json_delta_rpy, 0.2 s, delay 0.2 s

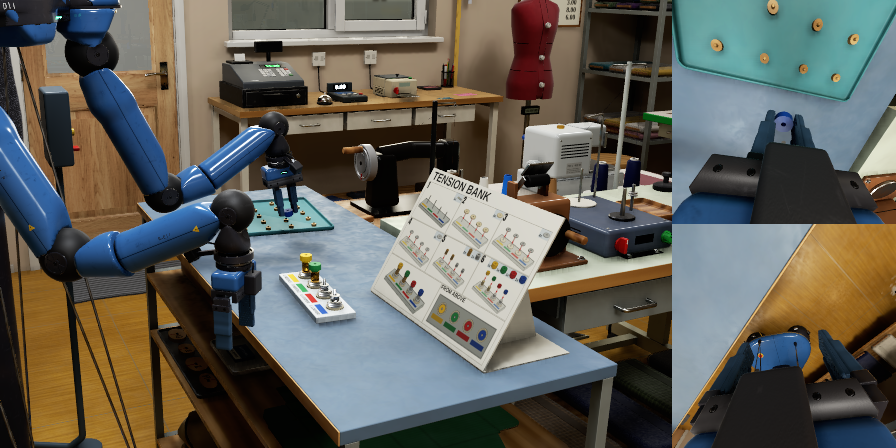R 556 -139 47, 0 0 -100, 0 -100 0, 94. L 416 544 78, 12 12 -99, 79 60 16, 26. Base. Camera 1086 -1371 652, -26 92 -29, 96 27 1

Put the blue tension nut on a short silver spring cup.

{"left": {"position": {"x": 27.8, "y": -47.6, "z": 2.0}, "rotation": {"roll": -1.5, "pitch": -1.7, "yaw": 3.7}, "grip": 0.21}}
